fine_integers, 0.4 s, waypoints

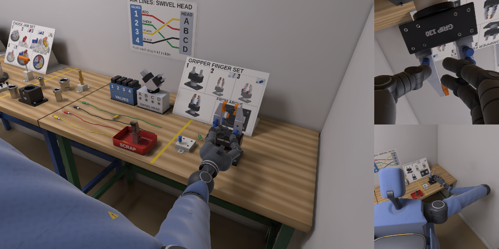R 865 -300 145, 87 50 1, -47 81 34, 15, tips 0 -20 177, 15 18 178, -15 18 178. Base. Camera 280 -813 673, 51 67 -54, 81 -58 5
86503,-29969,14523,-1374,15922,6842,1545,0,-1979,17701,1517,1831,17801,-1517,1801,17827,0,0,0

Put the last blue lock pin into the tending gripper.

85200,-30476,14450,-1351,16217,6826,1782,0,-2167,17699,1517,2031,17801,-1517,2101,17827,-13,-7,-9
